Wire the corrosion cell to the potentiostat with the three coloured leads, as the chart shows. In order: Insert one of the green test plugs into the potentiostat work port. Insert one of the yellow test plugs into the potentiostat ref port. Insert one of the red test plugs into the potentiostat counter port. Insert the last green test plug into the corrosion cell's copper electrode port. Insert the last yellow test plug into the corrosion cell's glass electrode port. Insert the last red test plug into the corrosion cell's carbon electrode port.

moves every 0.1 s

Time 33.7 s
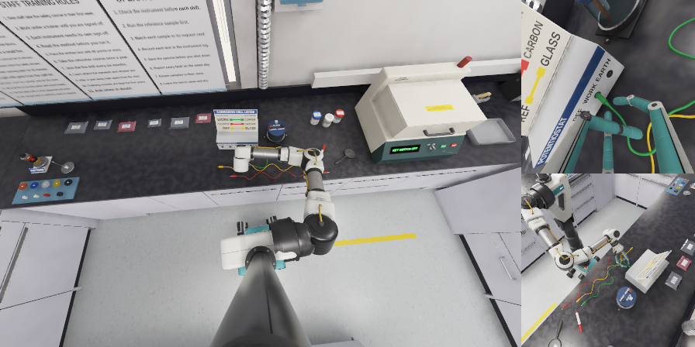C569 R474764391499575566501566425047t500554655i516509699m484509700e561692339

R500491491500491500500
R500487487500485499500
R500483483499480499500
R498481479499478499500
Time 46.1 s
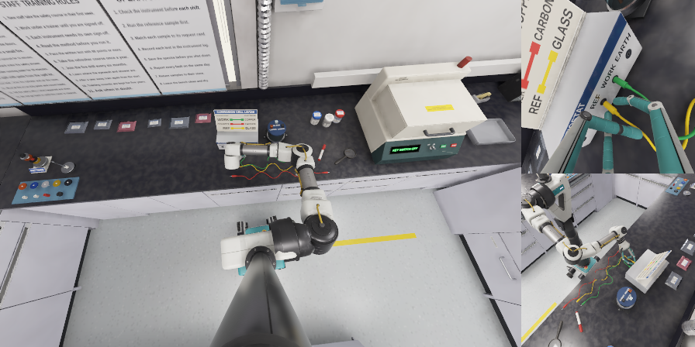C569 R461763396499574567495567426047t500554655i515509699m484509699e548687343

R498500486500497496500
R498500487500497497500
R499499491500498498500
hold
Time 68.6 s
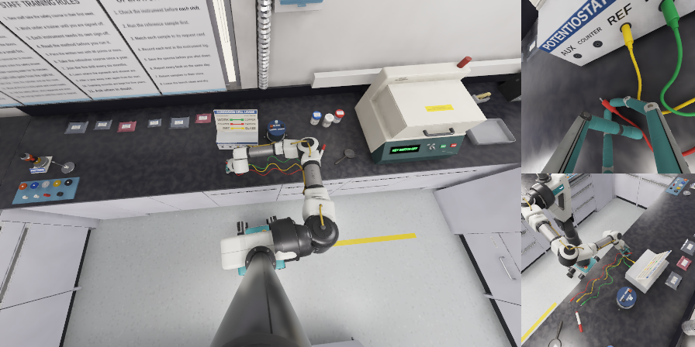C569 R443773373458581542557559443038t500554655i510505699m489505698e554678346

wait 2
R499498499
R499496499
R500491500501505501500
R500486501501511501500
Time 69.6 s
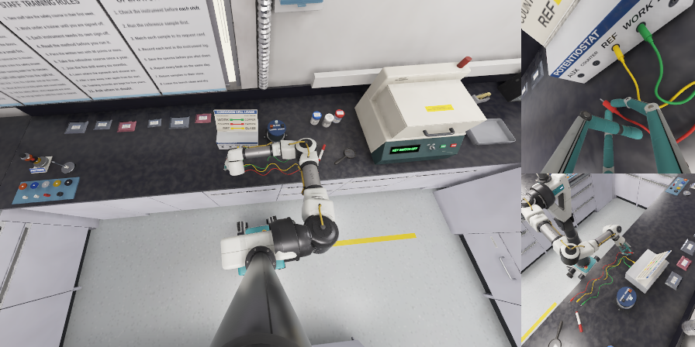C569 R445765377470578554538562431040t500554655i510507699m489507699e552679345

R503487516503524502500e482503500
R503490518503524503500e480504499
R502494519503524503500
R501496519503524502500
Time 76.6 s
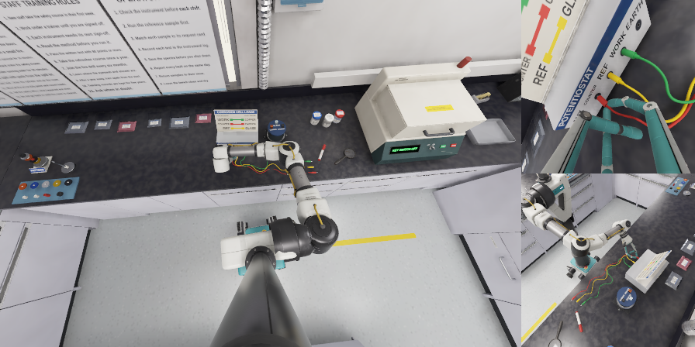C569 R447764392500574567500567426033t500554655i508501697m493501697e533683343

Ri479493490m521492490
R499498500500500500500i478495490m521493490
Rm521494491
R499498500i479496491
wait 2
R499498502
R499497505
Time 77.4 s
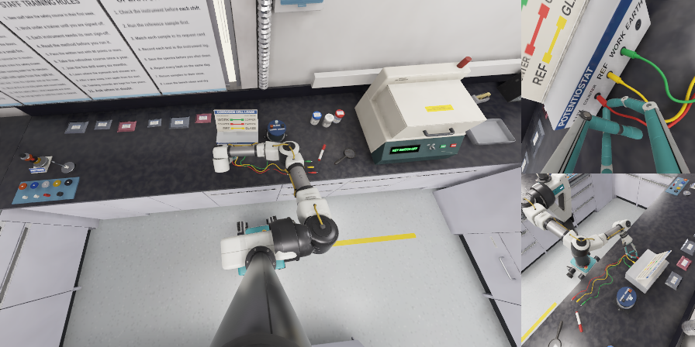C569 R447765391500575567500567425033t500554655i507500696m493500697e533683343

R499496509
R499495512
R499495516
R500495518
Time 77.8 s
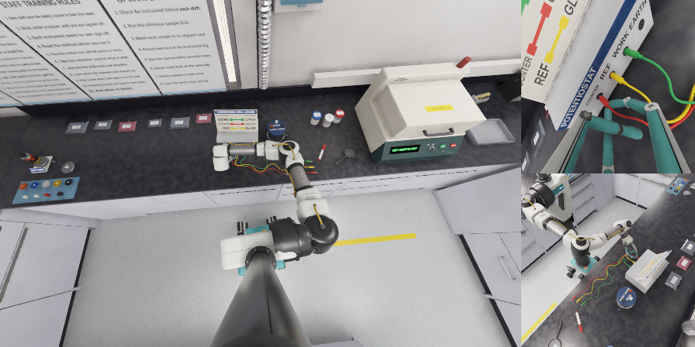C569 R447764394499575566500566425035t500554655i508505697m493505697e533682344

R501496519
R501497518i482490493m517490493
hold
R502498515
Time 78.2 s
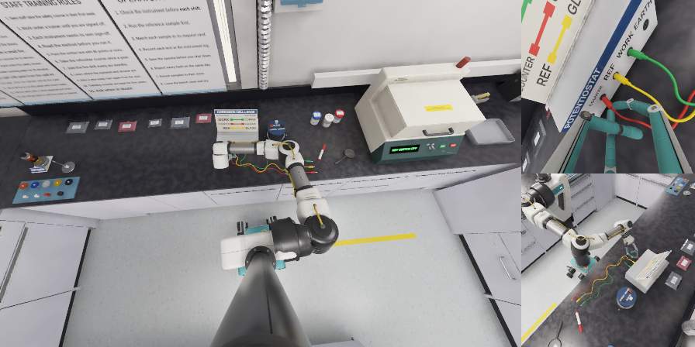C569 R446763396499576565500565424041t500554655i508512697m494511697e533682345

Ri482485492
hold
Ri486488494m514487494
hold
R505499514
R506499515
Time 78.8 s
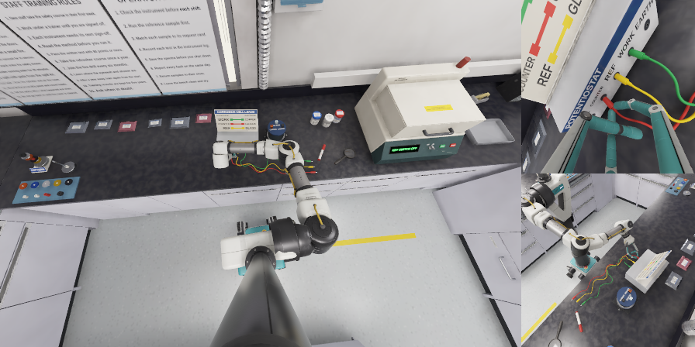C569 R446763396499576565500565424043t500554655i509514697m494512697e533682345

R507498515
R506498512
hold
hold
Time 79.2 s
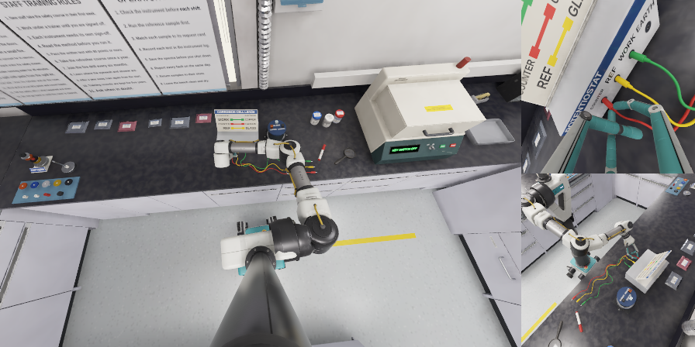C569 R448763397499576565500565424043t500554655i508513697m493512697e534682345

Rm513488495
Ri486488494
hold
Rm513487495
R504499507
R503501502
R501502496
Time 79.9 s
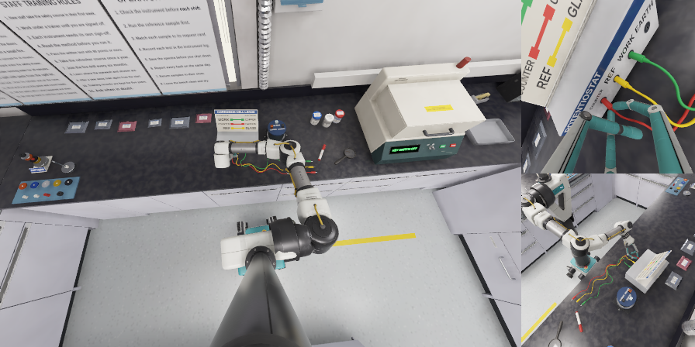C569 R448763396499575566500566425041t500554655i507511697m491511697e535682345

R500503490
R499503488
R498502488
R498500490i487497495m513497496
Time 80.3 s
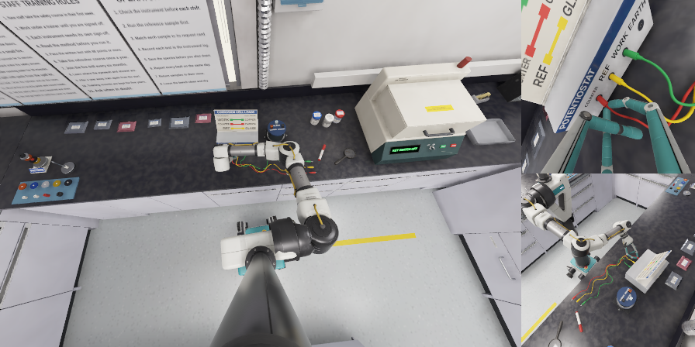C569 R448765392499574567500567426033t500554655i507503696m492501697e534683343

Ri487498495m513498496
Ri486497495m512498496
Ri487496495m512497496
Ri487496495m512497496
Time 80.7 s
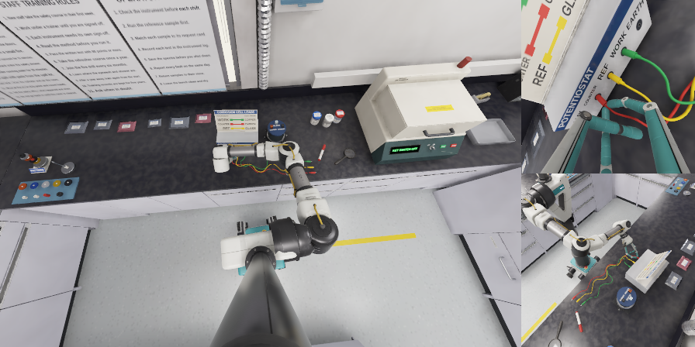C569 R447765392500574567500567426033t500554655i506501696m491499697e533683343

Ri510506500m489507500
Ri508506498m492506497
Ri507507497m493506497
Ri507505501m495505501
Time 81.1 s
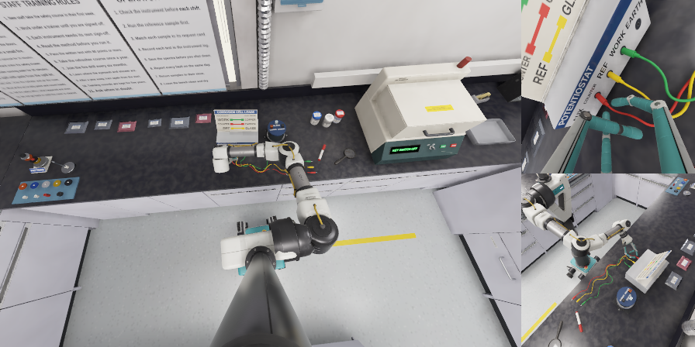C569 R447764391499574567500567426045t500554655i514507693m484505694e533683343

Ri503503505m499504504
Ri499500504m501502504
Ri498499503
Rm502500501
hold
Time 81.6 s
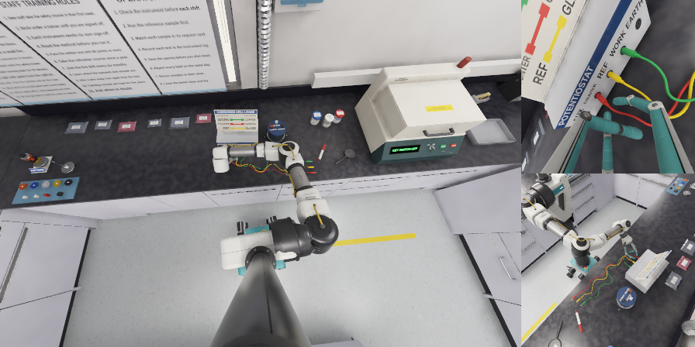C569 R447765391499574567500567426047t500554655i515509699m484508699e533683343

hold
hold
R500495495500501500500
R501491491500503500500
R507482483500508500500
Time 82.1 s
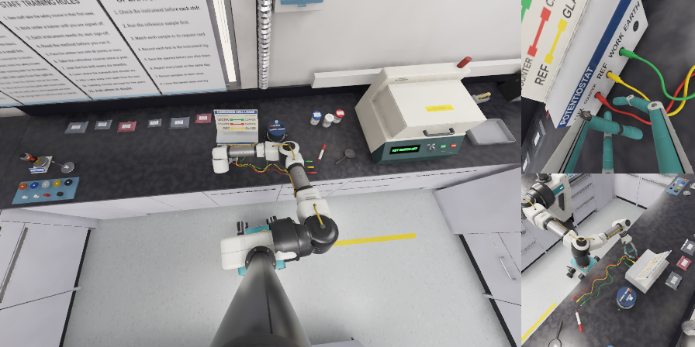C569 R448763390501575567498567425047t500554655i515509699m484509699e533683343

R515476478499514501500e500488504
R530472475499518501500e506477508
R544473477499520501500e512470510
R555476480498521500500e522470510
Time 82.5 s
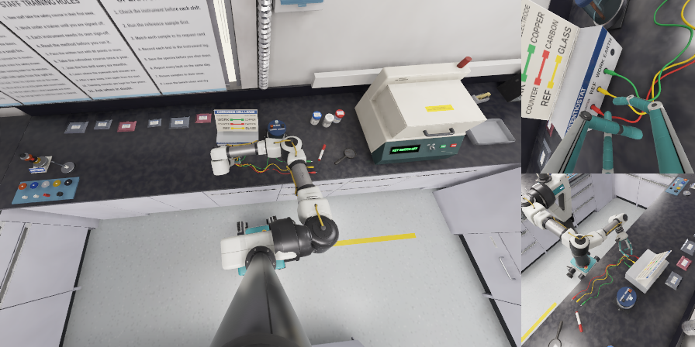C569 R460754382513575564481566427047t500554655i515508699m484509699e535676346

R560480484498521500500e527471509
R563485489498521501500e531474507
R564488492498521501500e536483504
R565491495498522500500e538483503
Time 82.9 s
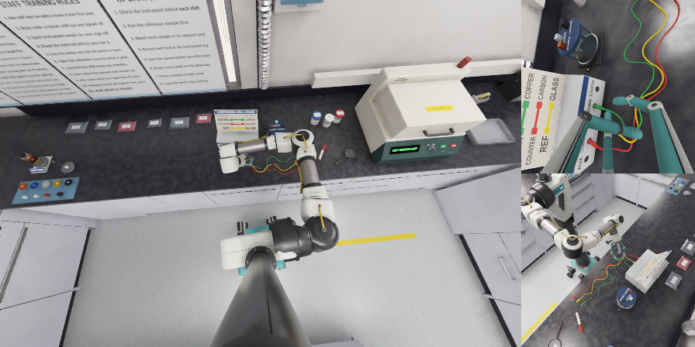C569 R483749377527577558463563432047t500554655i515508699m484509699e546667348

R565494496498521500500e539483501
R565495498499521500500e541486499
R565497499498521501500e545494495
R566499500498521501500e549500492
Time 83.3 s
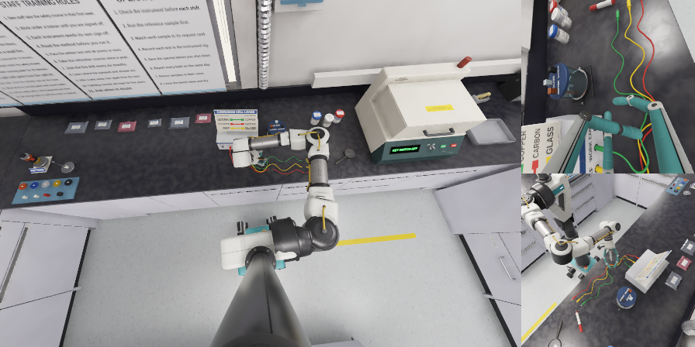C569 R507748376539579548446562443047t500554655i515508699m484509699e560662348

R566501501498521501500e549499490
R565503501499521500500e548501488
R565504502499521500500e547500486
R565506503499521501500
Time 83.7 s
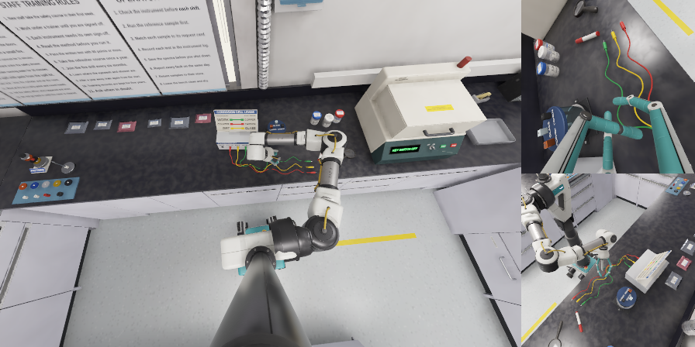C569 R530749376549580535432560457047t500554655i515508699m484509699e577662344

R565508504498521501500
R565511504498521501500
R564514505498520501500
R561518505499520501500
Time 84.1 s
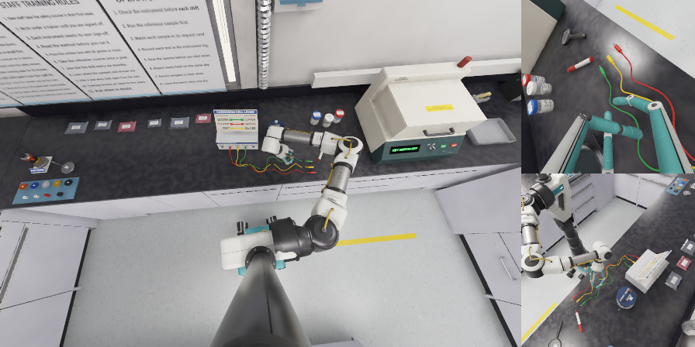C569 R554754377554581520423558474047t500554655i515508699m484509699e592664337

R555521504499520501500
R544522504499520501500
R534521503499520500500
R522517503499515500500
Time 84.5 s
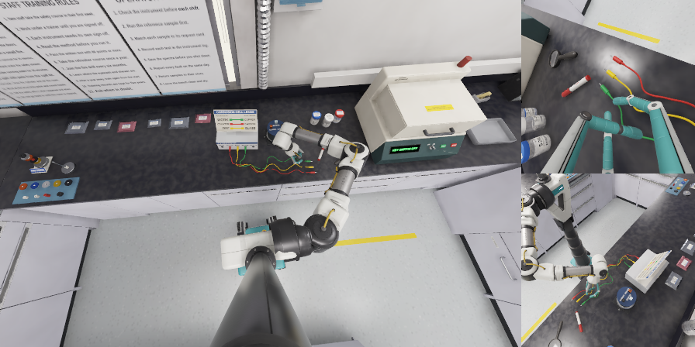C569 R569762378557582505418557493047t500554655i515508699m484509699e598667332

R512513501500509500500
R504506500500504500500
hold
hold
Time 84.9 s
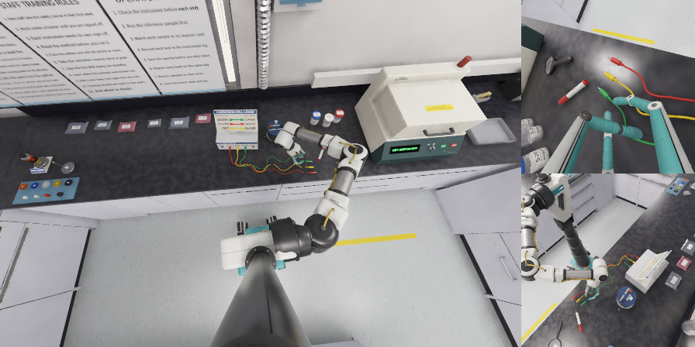C569 R571765378557582501418557498047t500554655i515508699m484509699e598669332

hold
R509503499501504500500e503500498
R519508498501508500500e507501495
R527514498501509500500
R527519498500507500500
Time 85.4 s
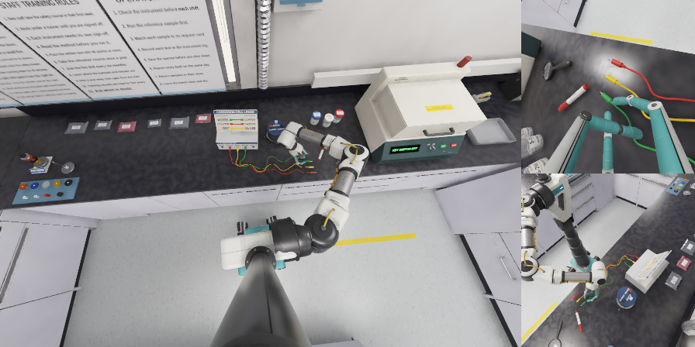C569 R577767378557582498418557504047t500554655i515508699m484509699e600670331

R520518498
R511514499500502500500
R503508499
R500502499501500500500
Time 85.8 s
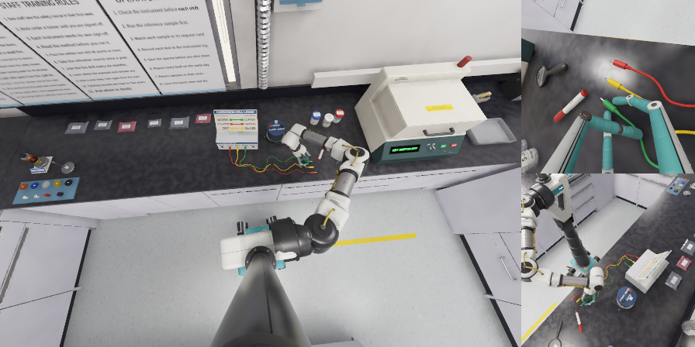C569 R582773378557582495418557507045t500554655i515507699m485507699e601672329

Ri500503501m500503501
Ri500506502m499506502
Ri500508503m499508503
Ri490500501m510500501
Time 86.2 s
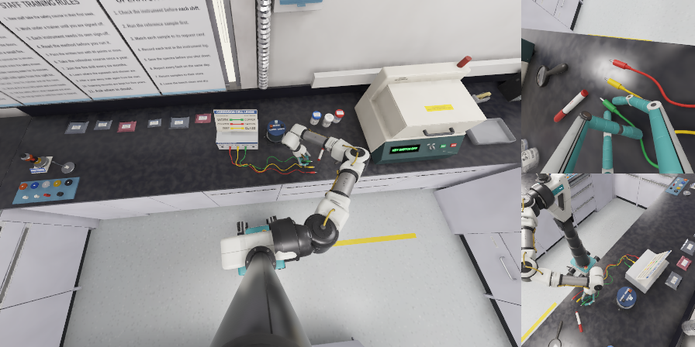C569 R582773378557582496418557507046t500554655i515507699m485508699e602672330

R500502499i483495494m517495494
Ri485496494m515495494
Ri491500496m509500496
Ri491503498m508503498
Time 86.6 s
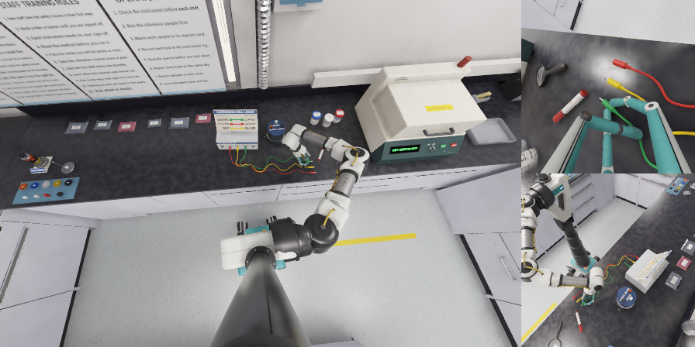C569 R582773378557582496418557507038t500554655i510504698m490504698e601672329

hold
Ri492502498
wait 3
R498495499
R498489499500500501500
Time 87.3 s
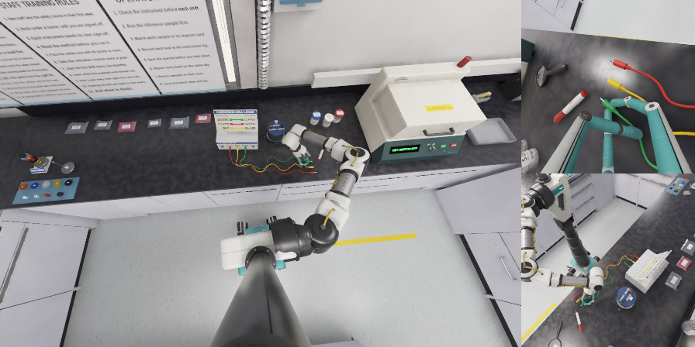C569 R582773378557582496418557507040t500554655i510507698m490507698e601672329

R498477500501501504500
R498466502502502508500
R495455505504503514500
R492448508505504519500
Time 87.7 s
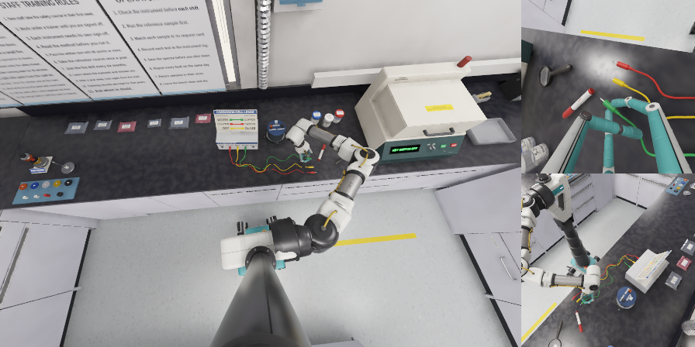C569 R580762379547588497412547511040t500554655i510507698m490508698e607667326

R487445512506505521500
R483447515506505522500
R479451519506505522500
R476454522506505522500e511487490
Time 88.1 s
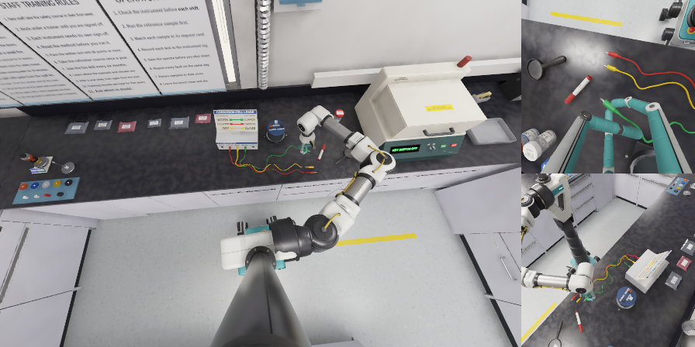C569 R573744385522598502404521519040t500554655i510507698m490508698e615661319

R473458524506505522500
R470462526506505522500
R467466528506505522500
R466470529506505522500
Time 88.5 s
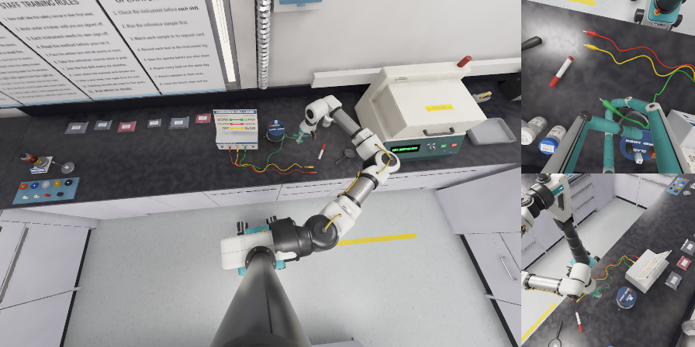C569 R560732395496600508403494525040t500554655i510507698m490508699e617658317

R464475530506505522500
R463479530506505523500
R461483531506505523500
R460487531507505522500
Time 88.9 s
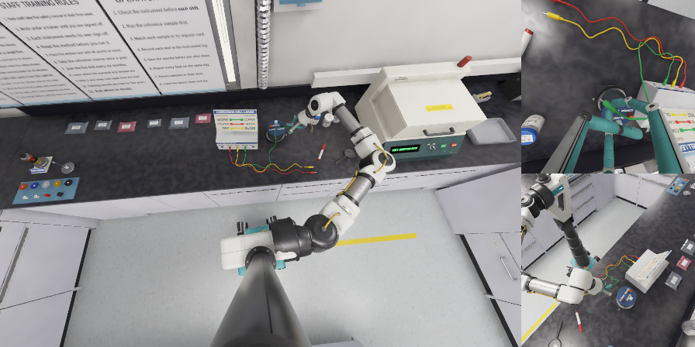C569 R546724407470594516411466530040t500554655i510507698m490508699e615660319

R459492531507505522500
R458498531507505522500
R460505529507505523500
R461510526507505523500
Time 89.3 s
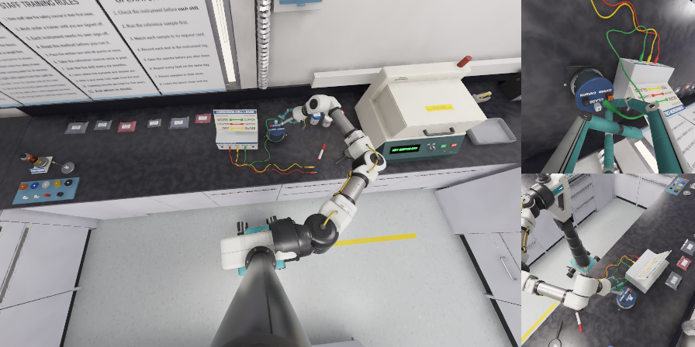C569 R530724419447581525425442531040t500554655i510507698m490508699e611667322

R468514520506505522500
R475515515506505520500
R483513509505504515500
R489510504503503509500
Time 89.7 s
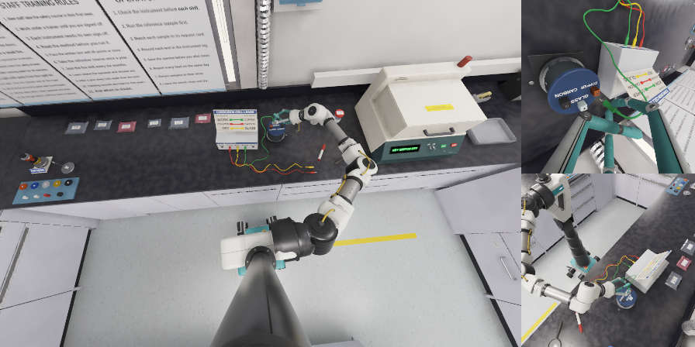C569 R521728425433566533441425530040t500554655i510507698m490508699e609678321

R494504501502501504500
hold
hold
R499499498
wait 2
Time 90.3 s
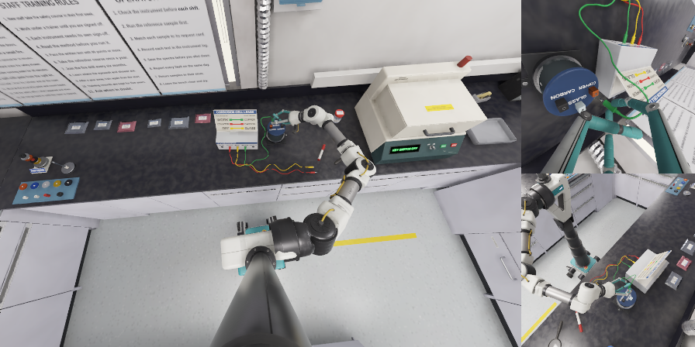C569 R520729425431564534443423530040t500554655i510507698m490508699e608680320

hold
R498498498
hold
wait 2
R498502499499502502500
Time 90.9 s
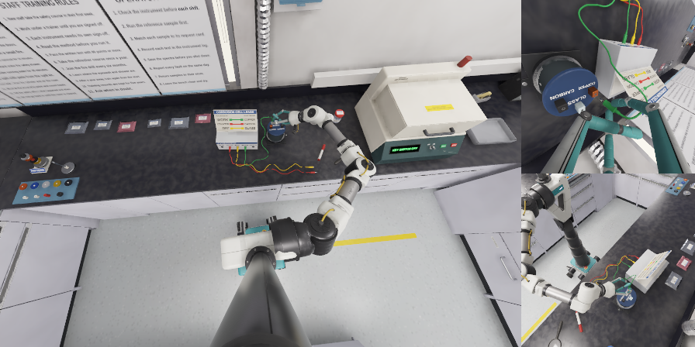C569 R520729425431564534443423530040t500554655i510507698m490508699e608680320

R497505501497503503500
R497509501496504504500
R496508502496504504500
hold
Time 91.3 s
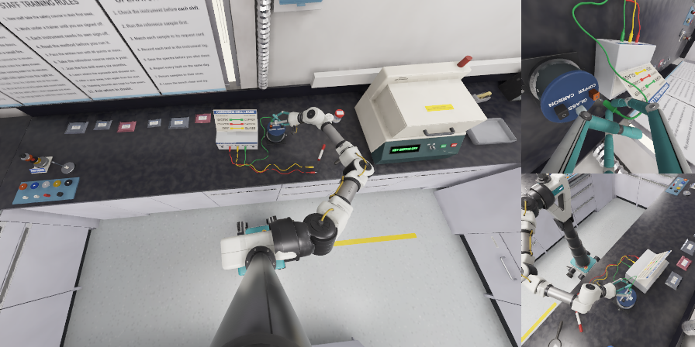C569 R519732426430563534448422536040t500554655i510507698m490508699e607682320

R498502499499502501500
R499499499
hold
hold
hold
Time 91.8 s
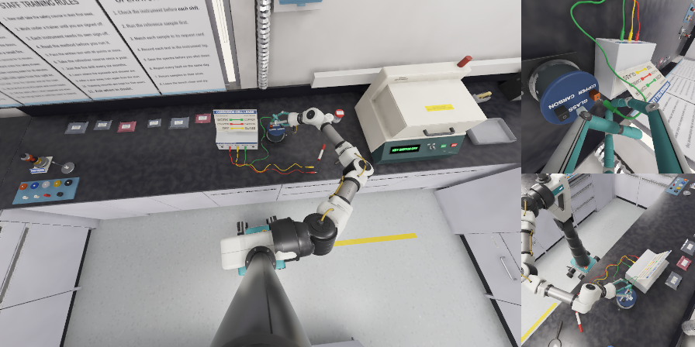C569 R519732426430562535449422537040t500554655i510507698m490508699e607682320

R498501500501498498500i490499497
R497503501503496497500i488498496
R496505502i487497496
R495505502
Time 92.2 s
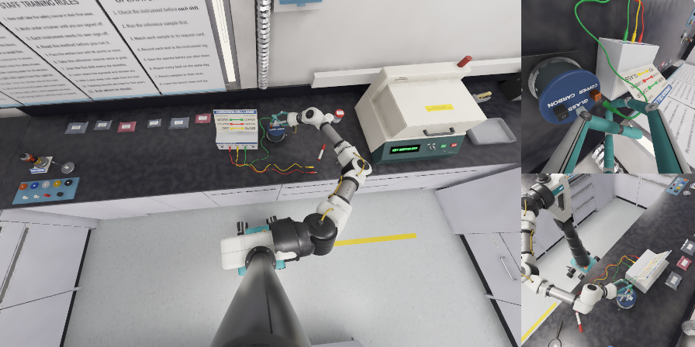C569 R518734427430563534446423533040t500554655i509506698m489509699e606683321

R496505502i489499496m510498497
R497504502i491500497
R498505500
R498504499
